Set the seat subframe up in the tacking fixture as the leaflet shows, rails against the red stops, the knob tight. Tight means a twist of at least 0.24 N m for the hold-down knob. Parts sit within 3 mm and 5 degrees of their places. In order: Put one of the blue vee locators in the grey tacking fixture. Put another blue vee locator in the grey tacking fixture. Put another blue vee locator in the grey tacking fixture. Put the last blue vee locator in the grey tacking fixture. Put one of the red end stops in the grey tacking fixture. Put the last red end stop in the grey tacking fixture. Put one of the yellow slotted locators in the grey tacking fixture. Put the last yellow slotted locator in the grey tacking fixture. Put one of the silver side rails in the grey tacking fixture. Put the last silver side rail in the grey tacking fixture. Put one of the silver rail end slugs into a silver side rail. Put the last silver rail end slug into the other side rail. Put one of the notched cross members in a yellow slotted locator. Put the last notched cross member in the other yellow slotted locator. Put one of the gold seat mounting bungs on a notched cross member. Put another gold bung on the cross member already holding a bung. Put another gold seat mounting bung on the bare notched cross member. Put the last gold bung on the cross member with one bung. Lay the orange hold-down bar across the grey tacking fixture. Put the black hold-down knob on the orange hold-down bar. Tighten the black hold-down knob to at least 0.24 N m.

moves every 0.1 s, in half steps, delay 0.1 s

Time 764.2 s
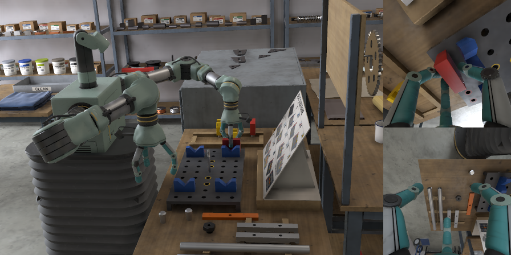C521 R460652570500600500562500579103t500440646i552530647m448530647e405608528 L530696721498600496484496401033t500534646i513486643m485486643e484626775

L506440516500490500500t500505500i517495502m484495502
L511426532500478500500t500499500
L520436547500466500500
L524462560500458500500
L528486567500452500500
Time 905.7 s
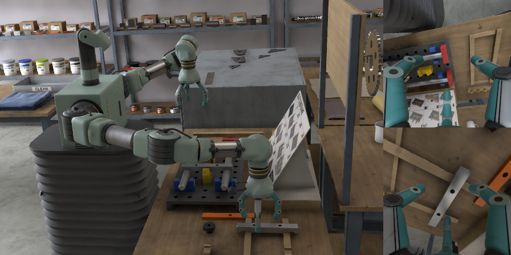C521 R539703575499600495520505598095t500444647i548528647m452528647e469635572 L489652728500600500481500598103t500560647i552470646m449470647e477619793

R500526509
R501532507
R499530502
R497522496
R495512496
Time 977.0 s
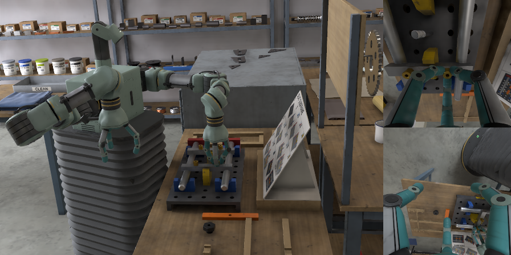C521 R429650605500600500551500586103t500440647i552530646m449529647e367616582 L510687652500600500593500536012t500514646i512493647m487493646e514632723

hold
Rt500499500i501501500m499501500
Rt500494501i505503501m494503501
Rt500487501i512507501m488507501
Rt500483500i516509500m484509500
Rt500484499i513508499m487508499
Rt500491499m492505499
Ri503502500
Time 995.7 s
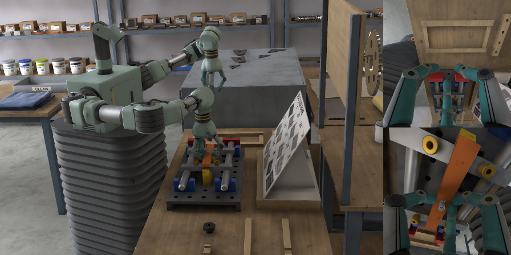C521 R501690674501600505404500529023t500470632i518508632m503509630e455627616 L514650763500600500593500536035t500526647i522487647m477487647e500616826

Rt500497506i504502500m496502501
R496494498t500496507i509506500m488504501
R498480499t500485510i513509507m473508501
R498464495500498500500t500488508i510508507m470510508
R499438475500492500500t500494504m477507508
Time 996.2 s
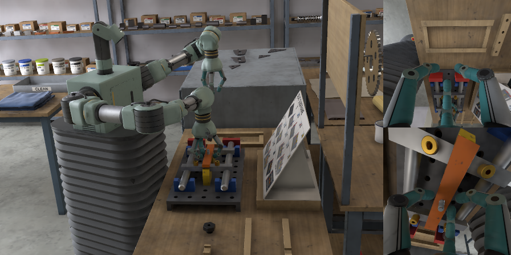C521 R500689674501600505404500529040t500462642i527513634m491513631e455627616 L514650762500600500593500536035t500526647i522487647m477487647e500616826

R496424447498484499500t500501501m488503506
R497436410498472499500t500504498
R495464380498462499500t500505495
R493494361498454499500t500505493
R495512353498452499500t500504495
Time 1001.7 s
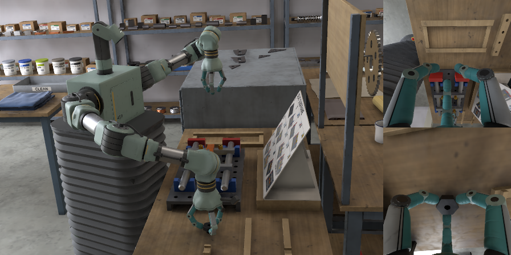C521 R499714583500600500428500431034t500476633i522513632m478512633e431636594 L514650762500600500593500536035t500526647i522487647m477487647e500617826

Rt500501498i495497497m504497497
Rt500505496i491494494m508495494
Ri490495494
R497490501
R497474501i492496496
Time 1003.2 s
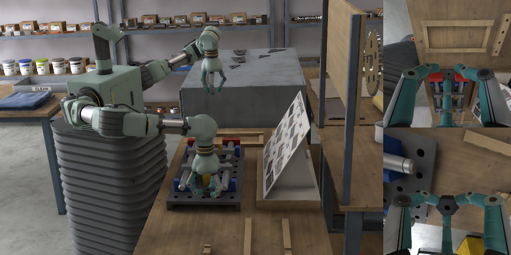C521 R500692605500600499462500407031t500477632i521512632m480511632e431620594 L514650762500600500593500536035t500526647i522487647m477487647e500617826

R502452594502448501500
R501456596500450500500
R501460596500450500500
R502462594500450500500
R502466594500448500500
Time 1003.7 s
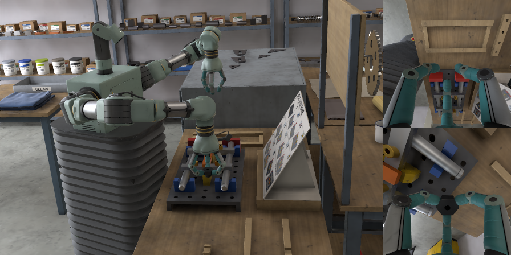C521 R501683624500600500497500400031t500477632i521512632m480511632e435613599 L514650763500600500593500536035t500526647i522487647m477487647e500617826

R502468594500448500500
R502474594502448501500
R502476594502448501500i492495496m507496497
R502478594502448501500
R500482593500448500500
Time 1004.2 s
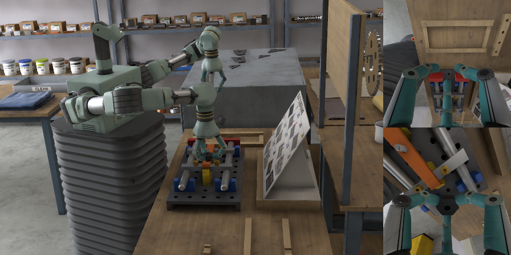C521 R502678643500600500533500406031t500477632i521512632m480511632e442608607 L514650763500600500593500536035t500526647i522487647m477487647e500617826

R502484594500448500500e545496550
R502488594500448500500
R502490589500450500500
R500492584502454501500
R499500568503462499500
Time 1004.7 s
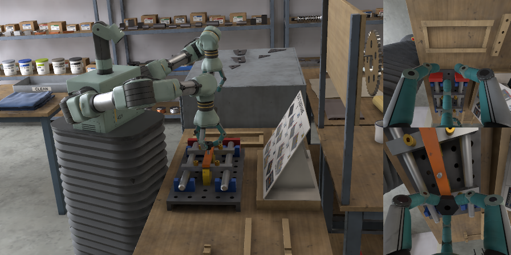C521 R503675662500600499565500424031t500477632i521512632m480511632e451606616 L514650763500600500593500536035t500526647i522487647m477487647e500616826

R498512550503472499500
R499520530501484498500
R499520515500492500500
R497514505
hold
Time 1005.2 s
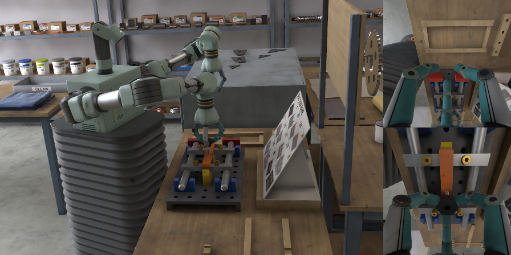C521 R503677672500600500578500437031t500477632i521512632m480511632e455607622 L514650763500600500593500536035t500526647i522487647m477487647e500616826

hold
hold
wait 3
R497498496
Ri493494496
hold
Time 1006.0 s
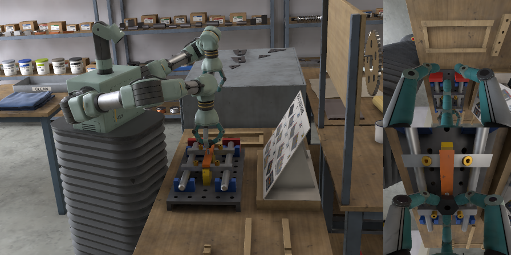C521 R503679673500600500578500438031t500477632i521512632m480511632e455608622 L514650763500600500593500536035t500526647i522487647m477487647e500616826

hold
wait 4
R496500498
R496506498498498499500
R495510497
R496512500
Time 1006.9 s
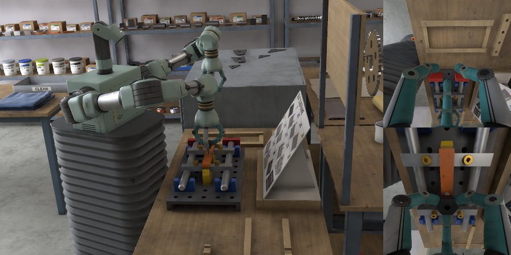C521 R503679672500600500578500438031t500476632i522511632m480511632e455608622 L514650763500600500593500536035t500526647i522487647m477487647e500616826

R496510500498500499500
R497510501m506495496
R498510499
R498510499
R496510498
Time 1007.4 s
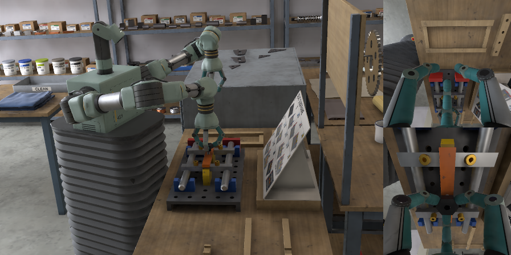C521 R503682672500600498579499438031t500476632i521511632m480510632e456609622 L514650763500600500593500536035t500526647i522487647m477487647e500616826

R496508498
R496506500
hold
Rt500506497i491495495m507495496
Rt500505498i492495496
Rm507496496
Rt500506498m507495496
Rt500507497i491494494m508495495
Rt500508496i489493493m510494494
hold
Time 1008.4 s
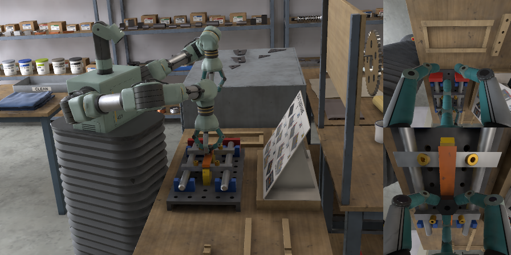C521 R503684672500600499579499438030t500477632i521511631m480511632e456611622 L514650763500600500593500536035t500526647i522487647m477487647e500616826

Rt500507497i490493495m509494495
Rt500508496i489493493m510493493
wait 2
R498498499500544500500t500506497i491494495m508494495
R498498499500590500500
R498498499501628498500m509494495
R498498499499642497500t500505498i492495496m507495496
R498498499499644497500t500506497i492494495m508495495
R498498499499646497500i491494495
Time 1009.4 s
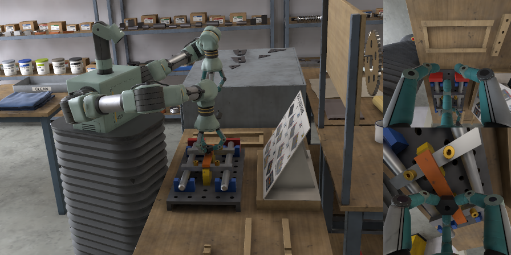C521 R503684672499600499542499409031t500477632i521511631m480510632e456613621 L514650763500600500593500536035t500526647i522487647m477487647e500616826

R498498499499646497500e504530495
R498498499499646497500
R498498499499646497500
R498498499499646497500
R496498498498646499500
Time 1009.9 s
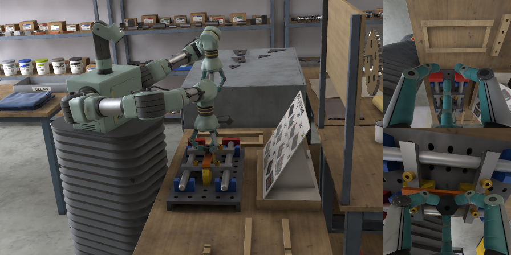C521 R503684672500600499438499422031t500476632i521511631m480510632e457618620 L514650763500600500593500536035t500526647i522487647m477487647e500616826

R496498498500646500500
R496498498501646498500
R496498498501646498500
R496498498499646497500e504540500
R496498498498646499500
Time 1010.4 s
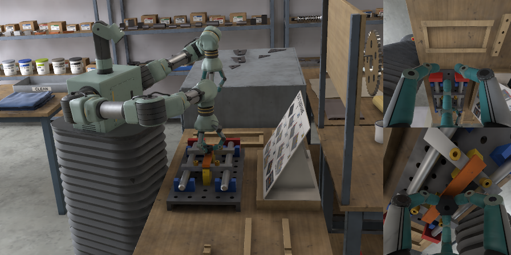C521 R503684672500600499401500512031t500476632i521511631m480510631e457623619 L514650763500600500593500536035t500526647i522487647m477487647e500616826

R496498498498646499500
R496498498501646498500
R496498498501646498500
R496498498501646498500
R496498498499646497500
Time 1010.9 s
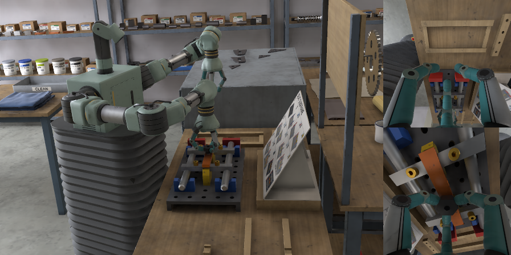C521 R503684672500600499458501591031t500476632i521511631m479510631e458631619 L514650763500600500593500536035t500526647i522487647m477487647e500616826

R496498498498646499500
R496498498499646497500
R496498498501646498500
R496498498501644498500e502550510
R496498498501638498500
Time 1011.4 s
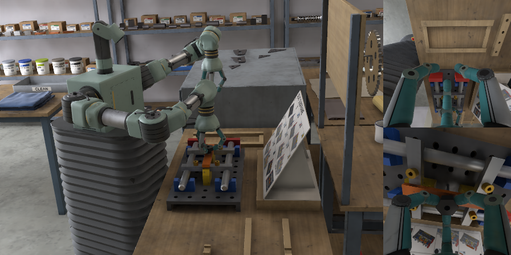C521 R503684672500600498546502589031t500476632i521511631m480511631e458638620 L514650763500600500593500536035t500526647i522487647m477487647e500616826

R496498498500600500500
R496498500500558500500
hold
hold
hold
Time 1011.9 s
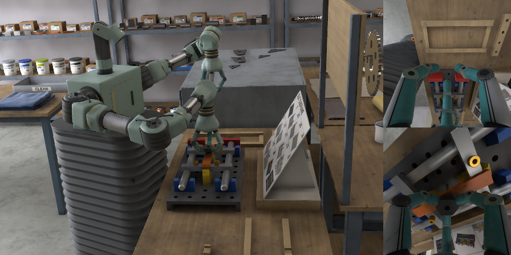C521 R503684672499600499594501534031t500476632i521511631m480511631e458644622 L514650763500600500593500536035t500526647i522487647m477487647e500616826

hold
Rt500503499i495497498m504497498
Rt500500501i499500500m501500500
Rt500498500i501501500m499501500
Rt500497500i502501500m498501500
Rt500496500i503501500m497501500
Rt500495500i505502500m496502500
Ri504502500m496503500
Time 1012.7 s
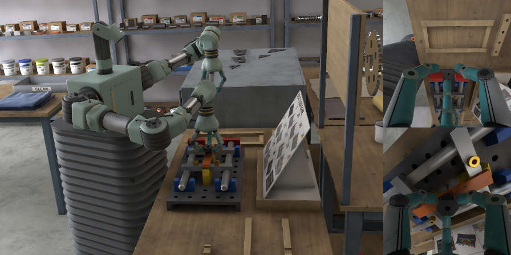C521 R503684672499600499594501534037t500473632i523513632m477512632e458644622 L514650763500600500593500536035t500526647i522487647m477487647e500616826

hold
hold
Ri500501501
R498498499500474500500
R498498499500432500500
R496498498500390500500
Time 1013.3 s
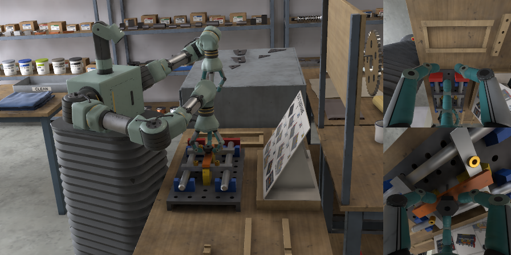C521 R503684672499600499593501536046t500469632i527515633m473515632e458644622 L514650763500600500593500536035t500526647i522487647m477487647e500616826

R496496498500366500500
R496498498500358500500
R498496499502356501500
R498498499501354503500
R498496499501354503500
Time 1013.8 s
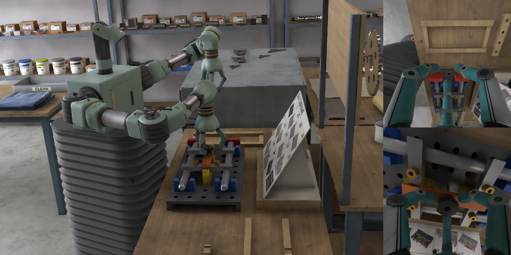C521 R503684672500600498534501594046t500469632i527515633m473515632e458636620 L514650763500600500593500536035t500526647i522487647m477487647e500616826

R498496499499354502500
R496496498500354500500
R496498500502354501500e498474499
R496498500502354501500
R497498501501354503500
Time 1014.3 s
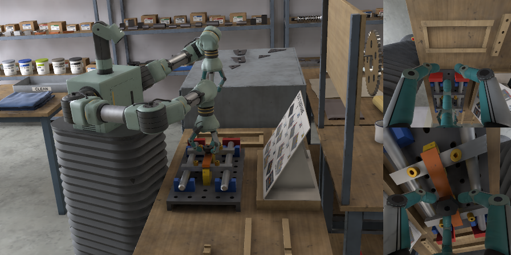C521 R503684672500600498446501584046t500469632i527515633m473515632e457628619 L514650763500600500593500536035t500526647i522487647m477487647e500616826

R498496499499354502500
R498496499499354502500
R496496498502354501500
R496498498502354501500
R496498498502354501500
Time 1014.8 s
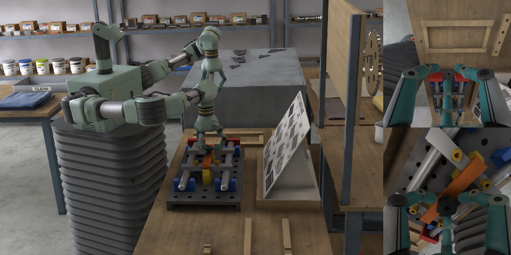C521 R503684672499600498400499498046t500469632i527515633m473515632e457621620 L514650763500600500593500536035t500526647i522487647m477487647e500616826

R498498499499354502500
R497498501499354502500
R497498501499354502500e501484507
R496496500502354501500
R496498498501354503500
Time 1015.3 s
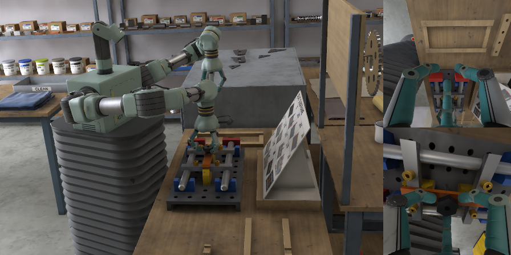C521 R503684672500600498458498409046t500469632i527515633m473515632e457615621 L514650763500600500593500536035t500526647i522487647m477487647e500616826

R496496498501354503500
R498498499501354503500
R498498499502354501500
R498498499502354501500
R498496499502354501500
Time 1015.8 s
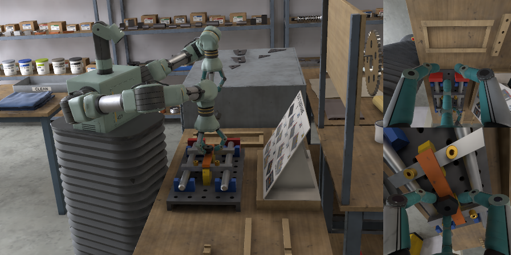C521 R503684672499600499555499417046t500469632i527515633m473515632e456612622 L514650763500600500593500536035t500526647i522487647m477487647e500616826

R496496500499354502500
R496496498499354502500
R497498501500378500500
R498498499502422501500
hold
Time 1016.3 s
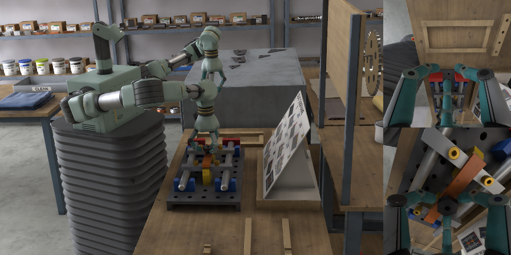C521 R503684672500600498600500501046t500469632i527515633m473515632e456608623 L514650763500600500593500536035t500526647i522487647m477487647e500616826

R496496498500488500500
R496498498
hold
R497498501500502500500t500502501i496498500m503498501
R497498501500508500500t500503501i495497500m504498501
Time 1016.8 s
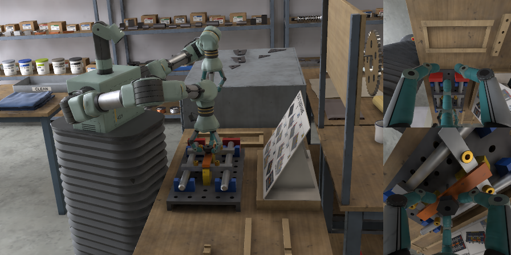C521 R503684672500600499598500518045t500469632i527515633m473515632e456608623 L514650763500600500593500536035t500526647i522487647m477487647e500616826

R498498499500514500500t500504500m504498500
Rt500506500i496497500m505498500
R498496499500510500500t500501499i499499499m502499499
R496496498500508500500t500503498i495497497m505497497
R496498498500516500500t500505497i491496495m508495495
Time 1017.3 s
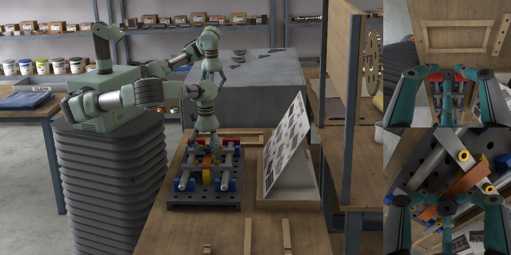C521 R503684672500600499599501511035t500475633i522512633m478513633e456608623 L514650763500600500593500536035t500526647i522487647m477487647e500616826

R496498498501552498500
R496496500501594498500i491496495
R496496500499626497500e503520495
R496496500499640497500
R496496498499644497500m508495496
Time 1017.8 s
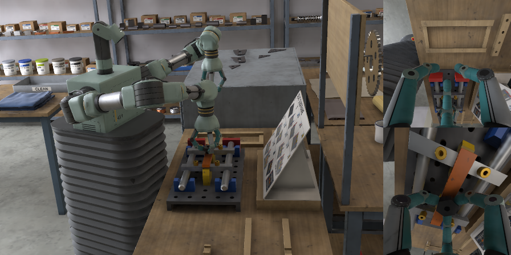C521 R503685672500600499592500461032t500476632i521512632m479512632e456609623 L514650763500600500593500536035t500526647i522487647m477487647e500616826

R496496498499644497500t500505497i490495494m509495495
R496496498501644498500t500506497i488494493m510494494
R496496498501646498500t500507497
R496496498499646497500
R496496498499646497500
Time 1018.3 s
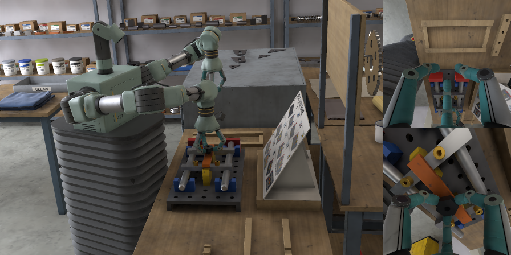C521 R503685672500600499527499404032t500476631i521511632m479512632e456613621 L514650763500600500593500536035t500526647i522487647m477487647e500616826

R496496498499644497500e505528498
R496496498499644497500
R496496498499646497500
R496496498499646497500
R496496498499646497500
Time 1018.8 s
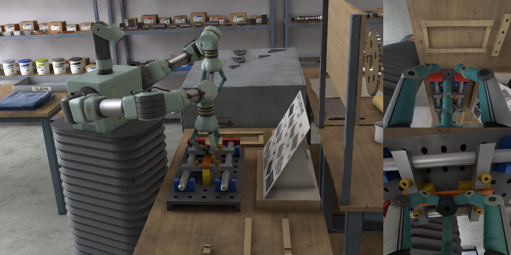C521 R503685672500600499425499433032t500476632i521511632m479512632e457618620 L514650763500600500593500536035t500526647i522487647m477487647e500616826

R496496498501644498500
R498496499501644498500
R496496498501644498500
R496496498498646499500e505534503
R496496498498646499500
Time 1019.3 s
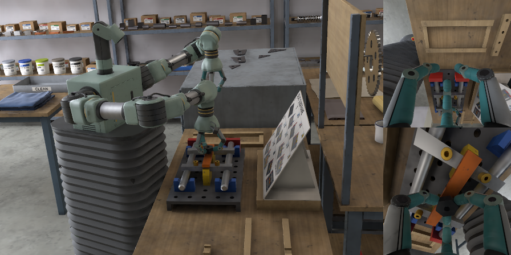C521 R503685672500600499404500527032t500476632i520511632m479512632e457623619 L514650763500600500593500536035t500526647i522487647m477487647e500616826

R498496499498646499500
R498496499499644497500
R498496499499644497500
R496496498501644498500
R496496498501646498500e504544506
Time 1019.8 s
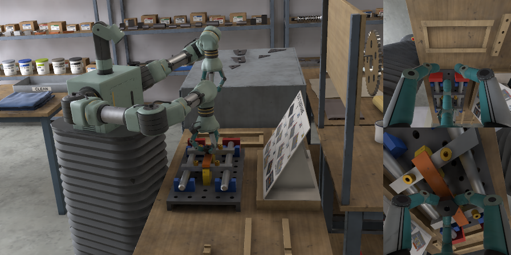C521 R503685672500600498472502596032t500476632i520512632m479512632e458630619 L514650763500600500593500536035t500526647i522487647m477487647e500616826

R496496498501646498500t500505497i490494494
R496496498499646497500
R496496498499644497500
R496496498501644498500
R496496498501638498500
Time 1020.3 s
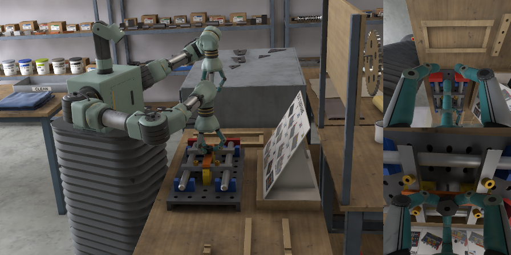C521 R503685672500600498566501575032t500476632i521512632m479512632e458638620 L514650763500600500593500536035t500526647i522487647m477487647e500616826

R496496498500600500500
R496496498500556500500
hold
hold
hold
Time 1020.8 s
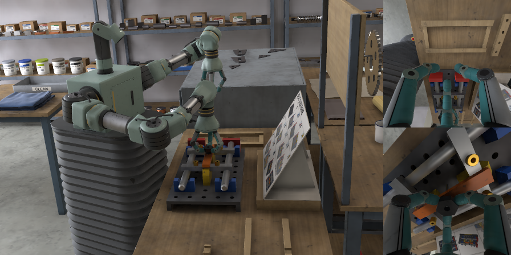C521 R503685672500600499595501530032t500476632i521511632m479512632e458643621 L514650763500600500593500536035t500526647i522487647m477487647e500616826

R496496498500500500500
hold
Rt500503498i494497497m505497497
Rt500500501i499500500m501500500
Rt500498500i501501500m499501500
Rt500497500i502501500m498501500
Rt500496500i503501500m497501500
Rt500496500i504502500m495502500
Rt500497500i503502499m496502500
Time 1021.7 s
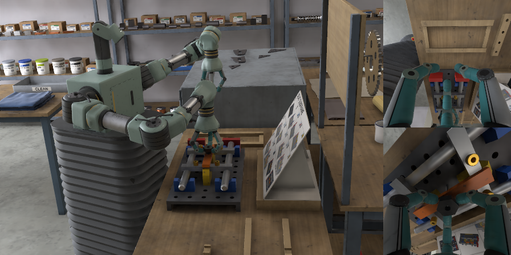C521 R503685672499600499596501529038t500473632i524513633m477514632e458643621 L514650762500600500593500536035t500526647i522487647m477487647e500616826

hold
Ri501501500
hold
R497498501500476500500
R497498501500432500500
R498498499500390500500
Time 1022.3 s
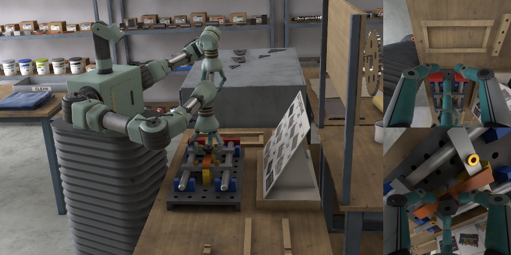C521 R503685672499600499595501530045t500470632i527515632m473515632e458643621 L514650763500600500593500536035t500526647i522487647m477487647e500616826

R496496498500366500500
R496496498501358503500e500466496
R496496498501356503500
R498498499501356503500
R498498499502356501500
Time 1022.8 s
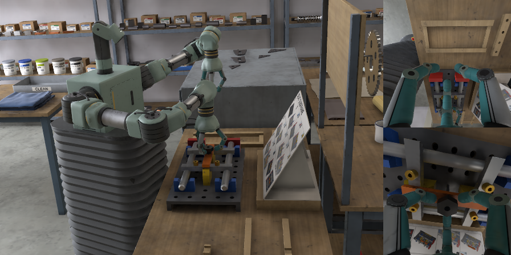C521 R503685672499600498539502592045t500470632i527515632m473515632e458636620 L514650763500600500593500536035t500526647i522487647m477487647e500616826

R498498499502356501500
R496498500502354501500
R496496500500354500500
R497496501500354500500
R498496499499354502500
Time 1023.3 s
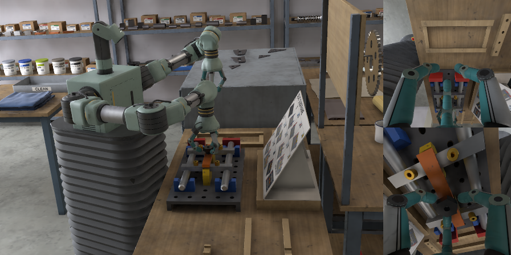C521 R503685672500600499442501582045t500470632i527515633m473515632e457628619 L514650763500600500593500536035t500526647i522487647m477487647e500616826

R498498499499356502500
R498498499501356503500e500476504
R496498498502356501500
R496496498502354501500
R496496498502354501500
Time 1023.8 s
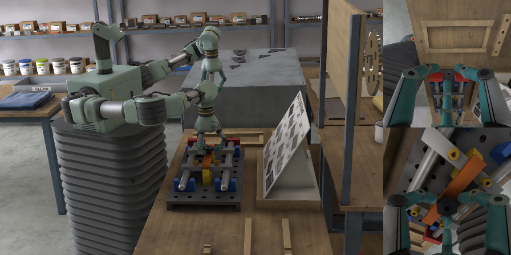C521 R503685672499600499400499495045t500470632i527515632m473515632e457622620 L514650763500600500593500536035t500526647i522487647m477487647e500616826

R497496501499354502500
R497498501499354502500
R497498501499354502500
R496498498502356501500
R496498498502356501500
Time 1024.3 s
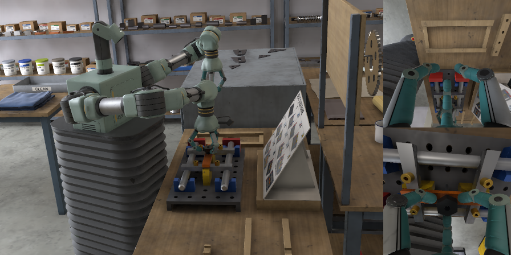C521 R503685672500600498452498412045t500470632i527515632m473515632e457616621 L514650763500600500593500536035t500526647i522487647m477487647e500616826

R496496498502356501500
R498496499501354503500e501488507
R498498499499354502500
R498498499499354502500
R498498499502354501500
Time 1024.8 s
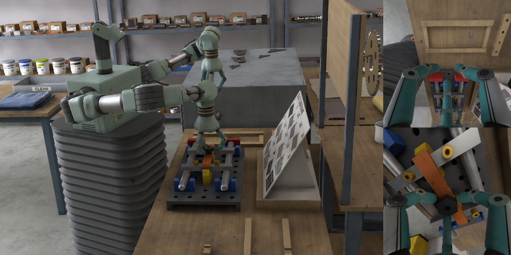C521 R503685672500600499549499413045t500470632i527515632m473515632e456612622 L514650763500600500593500536035t500526647i522487647m477487647e500616826

R496498500501378503500
R496498498502422501500
R497496501500464500500
hold
hold
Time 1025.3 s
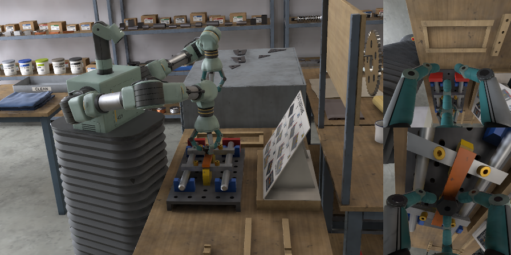C521 R503685672500600499595500468045t500470632i527515632m473515632e456609623 L514650763500600500593500536035t500526647i522487647m477487647e500616826

R496498498
Rt500502500i496498500m503498500
R496498498500506500500t500503500m504498500
R498498499500512500500t500504500i495498500m504498500
R498498499500514500500t500505500i496498500m504498500
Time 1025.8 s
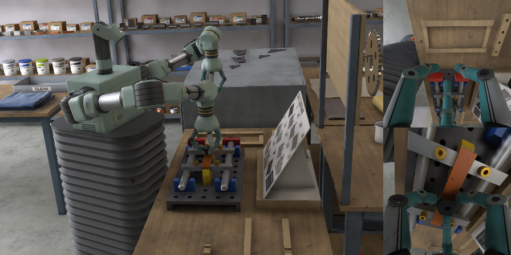C521 R503685672500600499595500469041t500471632i525514633m475514632e456609623 L514650763500600500593500536035t500526647i522487647m477487647e500616826

Ri496498500m504498500
R496498498500510500500t500499500i499500499m500499500
R496498498500516500500t500501499i495498497m504498498
R496498498501552498500t500505497i491495495m508495495
R496498500499592497500t500507497i489494494m510494494
